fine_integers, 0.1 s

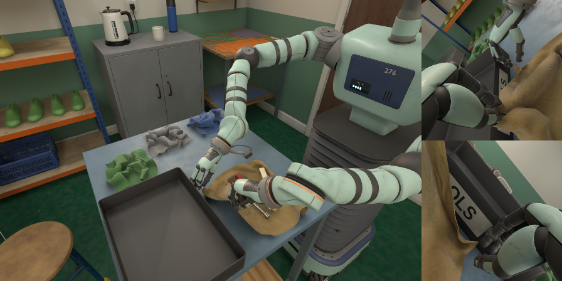R 703 -104 32, 34 6 -94, 92 20 34, 11, tips 12 28 104, 18 51 105, 3 52 105. L 684 56 97, 7 -16 -98, -42 89 -18, 0, tips 11 -35 105, 18 -39 105, 4 -40 106. Base. Camera 935 335 576, -41 -68 -60, -85 52 -1
70322,-10397,3166,18135,22484,3911,1094,1220,2792,10427,1779,5096,10546,334,5198,10535,68392,5639,9736,-6756,30212,-2702,0,1053,-3461,10484,1783,-3943,10461,411,-4016,10621,0,0,0

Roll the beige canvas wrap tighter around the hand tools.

70354,-10388,3191,18132,22495,3891,3211,1320,1793,10427,1779,6096,10546,334,6398,10435,68399,5658,9753,-6745,30219,-2701,0,1506,-5755,9469,1521,-2471,9707,432,-3153,10127,0,1,0
